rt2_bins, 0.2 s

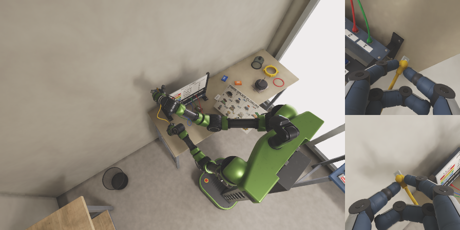R 789 149 1458, 70 -40 -59, -68 -63 -37, 0, tips 0 -12 146, 12 11 147, -12 -22 98. L 702 151 985, 64 -33 -70, -6 88 -47, 0, tips 0 10 146, 12 -14 147, -12 22 97. Base. Camera 146 537 2552, 35 -27 -89, -68 -73 -5

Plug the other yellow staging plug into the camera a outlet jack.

0 128 128 128 128 128 128 255 128 128 128 128 128 128 128 128 128 128 128 128 128 128 128 254 128 127 127 128 129 127 128 128 128 128 128 128
